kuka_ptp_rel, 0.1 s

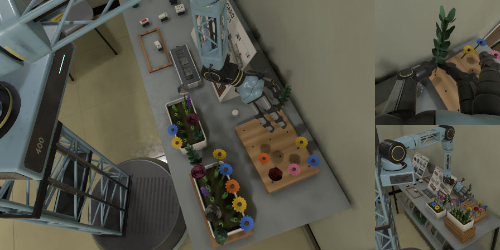R joints -31 81 4 98 48 -55 83, 734 266 159, 79 -19 -59, -21 -98 3, 0, tips 0 -13 176, 30 103 173, 0 10 178, -30 100 174. Torso joints 884. Camera 568 -251 1094, -16 42 -90, 99 4 -16

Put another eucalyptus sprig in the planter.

PTP_REL {A1 -0.02, A2 -0.01, A3 0.02, A4 0.04, A5 0.02, A6 -0.06, A7 0.01}
